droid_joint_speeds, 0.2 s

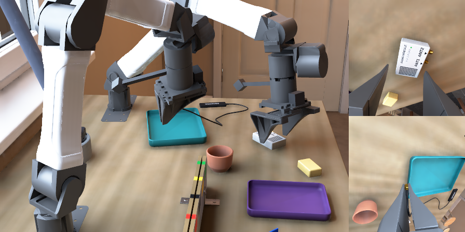R joints 55 13 99 52 80 31, 219 22 88, 0 32 -95, -44 85 29, 7. L joints 30 48 56 66 86 -23, 470 73 28, 10 -14 -99, 80 61 0, 68. Camera 344 -998 538, -9 91 -40, 100 9 -3

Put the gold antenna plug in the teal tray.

[0.00, 0.00, 0.00, 0.00, 0.01, 0.01, 1.00, -0.15, -0.20, -0.01, 0.25, 0.00, 0.00, 0.09]
